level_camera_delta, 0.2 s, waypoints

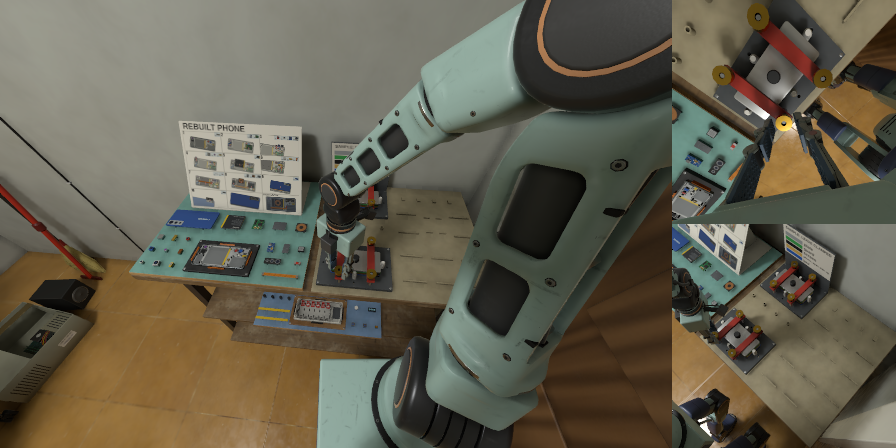R 8 563 334, -1 100 -1, 76 0 -66, 35. Base. Head 0 49. Camera 638, 0 75 66, 100 0 0

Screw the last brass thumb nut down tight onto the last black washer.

R500501500501442500500 B500500500
